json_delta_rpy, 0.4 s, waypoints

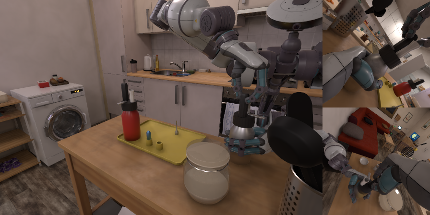R 562 -204 246, -1 0 -100, 59 81 0, 16, tips 21 38 153, 30 72 154, 5 76 154. L 549 -236 81, -2 -100 -7, -100 2 1, 43, tips 22 -22 153, 30 -89 154, 6 -82 153. Base. Camera 1152 -271 409, -88 -33 -34, -34 94 -3

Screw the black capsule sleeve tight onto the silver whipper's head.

{"right": {"position": {"x": 1.8, "y": -0.4, "z": -0.3}, "rotation": {"roll": -0.1, "pitch": -0.7, "yaw": -29.3}, "grip": 0.01, "thumb": {"thumb_x": 2.9, "thumb_y": 21.2, "thumb_z": -6.4}, "index": {"index_x": -0.7, "index_y": -12.5, "index_z": -4.7}, "middle": {"middle_x": 0.9, "middle_y": -7.1, "middle_z": -2.8}}, "left": {"position": {"x": 0.5, "y": 0.3, "z": -1.5}, "rotation": {"roll": -0.1, "pitch": -0.8, "yaw": 0.3}, "grip": 0.24, "thumb": {"thumb_x": -2.2, "thumb_y": -13.9, "thumb_z": -1.4}, "index": {"index_x": -0.3, "index_y": 10.0, "index_z": -1.2}, "middle": {"middle_x": 0.0, "middle_y": 0.2, "middle_z": -0.1}}}
